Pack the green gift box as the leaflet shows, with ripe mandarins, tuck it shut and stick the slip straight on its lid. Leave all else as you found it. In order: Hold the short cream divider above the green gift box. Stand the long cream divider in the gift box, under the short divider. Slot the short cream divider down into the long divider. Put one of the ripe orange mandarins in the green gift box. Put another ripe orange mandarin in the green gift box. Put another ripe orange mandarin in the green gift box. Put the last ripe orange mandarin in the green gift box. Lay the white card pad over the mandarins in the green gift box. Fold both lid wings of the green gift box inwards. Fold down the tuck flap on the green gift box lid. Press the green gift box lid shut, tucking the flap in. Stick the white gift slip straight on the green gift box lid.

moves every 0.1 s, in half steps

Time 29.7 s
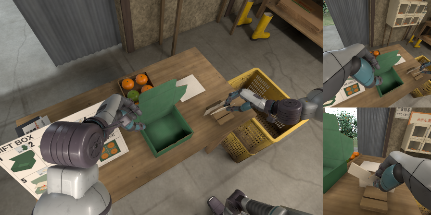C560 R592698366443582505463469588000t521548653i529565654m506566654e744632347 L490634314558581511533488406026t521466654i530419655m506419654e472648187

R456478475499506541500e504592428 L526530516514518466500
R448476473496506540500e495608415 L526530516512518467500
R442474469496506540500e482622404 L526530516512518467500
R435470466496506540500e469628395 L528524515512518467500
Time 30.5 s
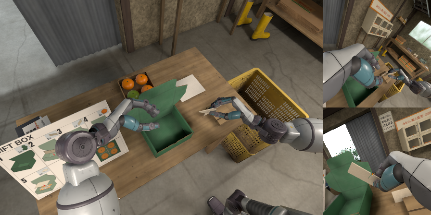C560 R566686352409542508491463592000t521548653i529565654m506566654e732677310 L502643320589545503505497400026t521466654i530419655m506419654e486670195

R416462446491510539500i500488495m500493496e399610372 L525524510513520469500
R416460442488510538500e388598369 L525520510513518469500
R415456440485510537500e382582365 L524518508511516469500
R418456436484508535500e379566364 L523516506510514475500
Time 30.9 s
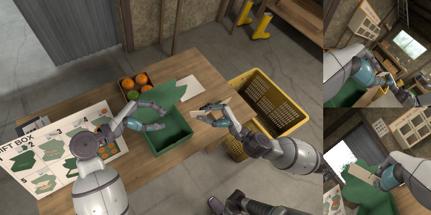C560 R549677341402518512506470595000t521548653i530565654m506566653e710697284 L508647321597524494493506400026t521466654i530419655m506419654e494680202

R422450435484510535500e381550372 L520508503507512483500
R431450434483510533500e397536413 L512506501503506489500
R438448435483508533500e416526458
R453452448486506525500e437518492 L500500500500500500500
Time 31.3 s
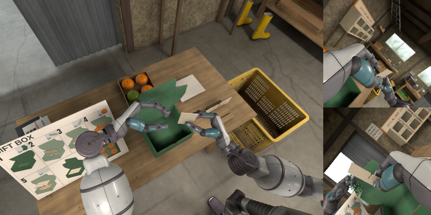C560 R535666328402497518518484597000t521548653i530565654m506566653e689705265 L510647321598516490488511401026t521466654i530419655m506419654e498683205

R468464460488506520500e453512491
R485480479e473506491
hold
R500500500
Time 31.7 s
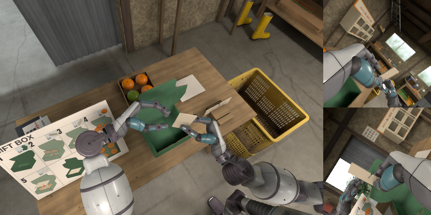C560 R530660323403490521522491597000t521548653i530565654m506566653e682707263 L510648321598516490488510401026t521466654i530419655m506419654e497683205

hold
hold
hold
L518504500499500503500
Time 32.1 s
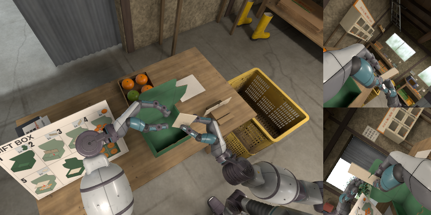C560 R530660323403490520521491597000t521548653i530565654m506566653e682707264 L510647321598517490488510401026t521466654i530419655m506419654e497683205

L537508501501500506500
L550510501503500510500
L550508501503500510500
L547508500501498511500
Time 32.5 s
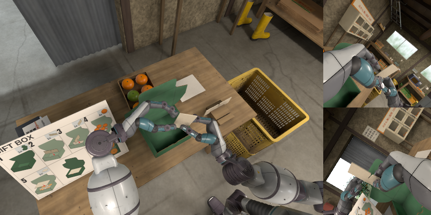C560 R531660323403490520521491597000t521548653i530565654m506566653e682707264 L519649322597522490487511401026t521466654i530419655m506419654e499684203

L541508501500498509500
L527506500
hold
hold
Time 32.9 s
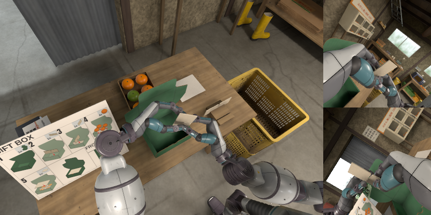C560 R531660323403490520521491597000t521548653i530565654m506566653e682707264 L525651322596526491488510401026t521466654i530419655m506419654e500685202

Lt500496499i500501500m500501500
Lt500493499i500505500m500504500
Lt500494500m500505500
Li500505500m500505500
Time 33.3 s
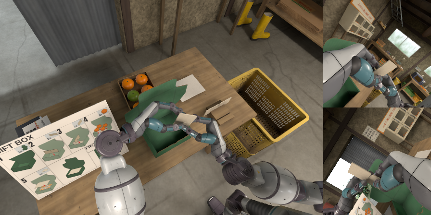C560 R531660323403490520521491597000t521548653i530565654m506566653e682707264 L524651322596526491488510401017t521460653i530423655m506422654e500685202

Lt500497500i500505500m500505500
Lt500496500i500505500m500505500
Lt500495500i500505500m499500500
Lt500496500i500505500m500499500
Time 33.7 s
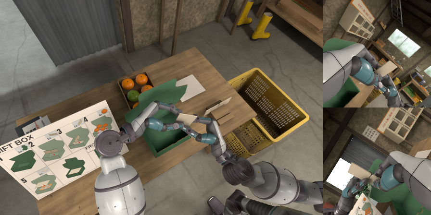C560 R531660323403490520521491597000t521548653i530565654m506566653e682707264 L524651322596526491488510401008t522456653i530429655m506426655e500685202

Lt500495500i500505500
Lt500495500i500506500
Lt500499500i500501500m500501500
Rt503519493i499489496m500492496 Lt500493497i500506497m500503499
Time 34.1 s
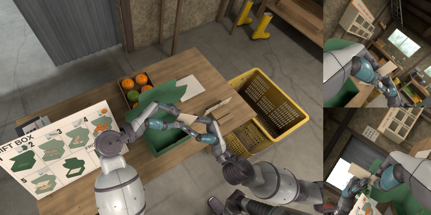C560 R531660323403490520521491597000t521548653i530565654m506566654e682707264 L524651322596526491488510401004t522453654i530432656m506425655e500685202

Lt501485494i500510495m500506498
Lt502480492i499514494m500507497
hold
Lm500507497
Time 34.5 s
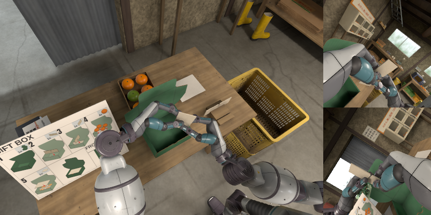C560 R531660323403490521522491597000t521548653i530565654m505566653e682707264 L524651322596526491488510401000t521450652i529433654m506429653e500685202

Rt502515495i500492497m501494497
Rt501505499i500497499m500498499 Li500515494m500502499
Rt500499500i500500499m500501500
Ri500501500
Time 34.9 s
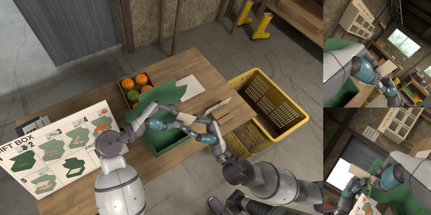C560 R531660323403490521522491597000t521546654i530566654m505567654e682707264 L524651322596526491488510401000t521450652i529433654m506430653e500685202

hold
Rt500500499i500501500m500501500
Rt500497500i500503500m500503500
Rt500493500i500509500m500508500
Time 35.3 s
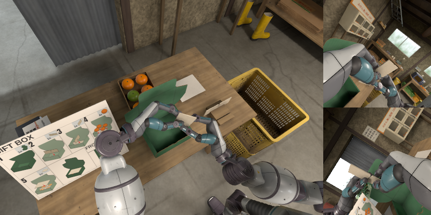C560 R531660323403490520521491597004t521545653i530568654m505569654e682707264 L524651322596526491488510401000t521450652i529433654m506430653e500685202

Ri500509500m500509500
Rt500497500i500505500m500505500
R504500500m501501501
R522502495e528494519
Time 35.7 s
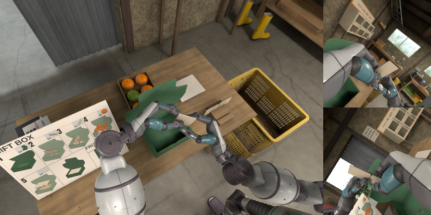C560 R531660323403490520521491597017t521539653i530576654m505577654e682707264 L524651322596526491488510401000t521450652i529433654m506429653e500685202

R543506492e555486524 L501500502501500502500
R562510493501496497500 L501500502500502509500
R569516503504492494500t500499500i500502500m500502500 L500500504499504516500
R571532529507486483500t500495500i500505500m500505500 L497502504500506527500
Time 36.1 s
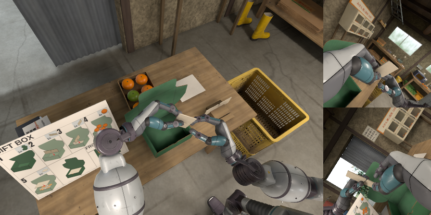C560 R541662322402492518519489598017t521539653i530576654m506577655e696703269 L524651322595531490486510401000t521450652i529433654m506429653e499683203

R567544556508482476500e616452609 L496502506501506533500
R564548577508480471500t500497500e615438646 L497502508501508538500
R559548584508480467500e602430639 L499504512500508540500
R554542587507482465500e586428611 L498504510502510539500
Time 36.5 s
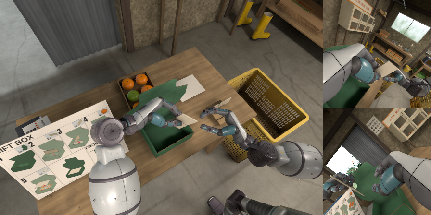C560 R554672335401509505503482598026t521535653i530581654m506581655e718691293 L523653323584553485479506402000t521450652i529433654m506429653e491677206

R551536582506482463500e572428593 L498504505502510539500
R547532579504484464500e564424595 L497508504504510538500
R547530579503486462500e557416603 L496510506505510540500
R546524582503486462500e550408607 L496510509507512539500
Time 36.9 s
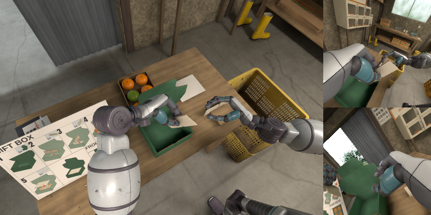C560 R564680350406533494487480597026t521535653i530581654m506581655e732676312 L522655324565573482471502404000t521450652i529433654m506429653e485670211

R547522579505486461500e546400607 L496512509506514538500t504483493m501504498
R548522576505486461500e539390608 L494518505506514538500
R549518574503486462500e531380605 L491518505507514537500
R550518571503486462500e526374599 L487522505509516536500
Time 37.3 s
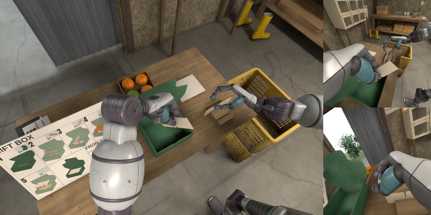C560 R574685366418556487472482594026t521535653i530581654m506581655e740654333 L519659326542588480462497407000t521450652i529434654m506430653e481665215

R552518570503486462500e519362598 L487524505511520535500
R557520567503486462500e509342601 L484528504512522532500
R560522564503488462500e501336594 L479532502514522531500
R565532552505488461500e494350575 L473538500515524528500
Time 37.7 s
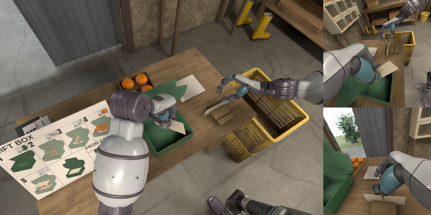C560 R586690379436575481459488591026t521535653i530581654m506581655e742625352 L515665327519597483450494413000t521450652i529434654m506430653e479662216

R567540542504488464500 L470538498517526525500
R555544524503490471500 L466542495517528520500
R537540510502494479500 L461542491517530516500
R518526500 L458542488517534511500
